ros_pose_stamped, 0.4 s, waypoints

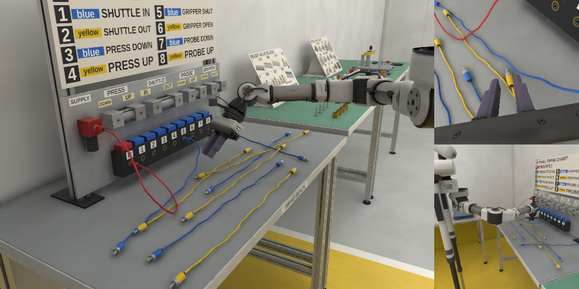R 835 -26 79, 28 64 -72, 91 -41 0, 22. Base. Camera 231 880 488, 50 -80 -33, -85 -53 -3
pose: {position: {x: 0.8353, y: -0.0256, z: 0.0794}, orientation: {x: -0.778, y: -0.504, z: -0.315, w: 0.205}}
gripper: {position: 0.0216}
base: {forward: 0.0000, left: 0.0000, turn_left: 0.000}

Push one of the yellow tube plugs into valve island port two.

pose: {position: {x: 0.8456, y: -0.0231, z: 0.0500}, orientation: {x: -0.746, y: -0.545, z: -0.309, w: 0.227}}
base: {forward: -0.0002, left: 0.0001, turn_left: 0.001}
